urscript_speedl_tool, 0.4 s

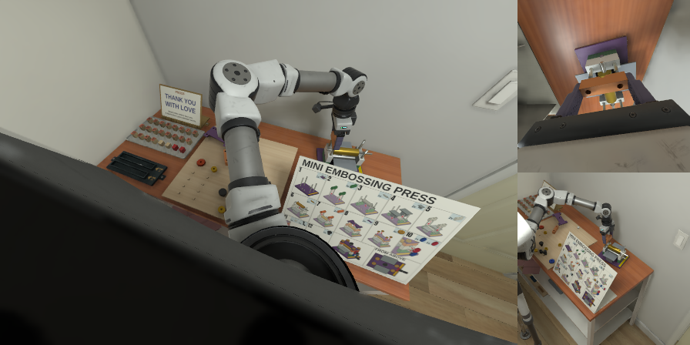R 299 495 490, 16 99 -3, 13 1 99, 75. Base. Head 22 56. Camera 642, 0 83 56, 100 0 0

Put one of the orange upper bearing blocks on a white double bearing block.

speedl(in_tool([0.007, -0.001, 0.035, 0.00, 0.00, 0.00]), a=5)
rq_move(111)
set_base([0.000, 0.000, 0.000])
set_head([0.00, 0.00])
